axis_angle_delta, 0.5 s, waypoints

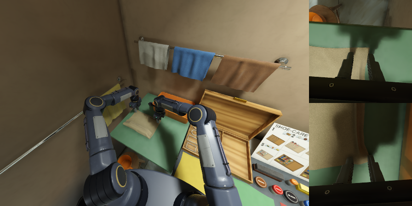R 550 116 23, 1 0 -100, 97 -26 0, 27. L 608 337 24, 1 0 -100, 96 -26 1, 26. Base. Head 15 45. Camera 53 23 735, 68 18 -71, 26 -97 0

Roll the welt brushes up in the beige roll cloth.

right position: -0.1 0.1 -1.2; rotation: 0.98 -0.03 0.18 0.1
left position: 0.0 0.1 -1.2
base: 0.0 0.0 0.0
head: 0.2 0.0
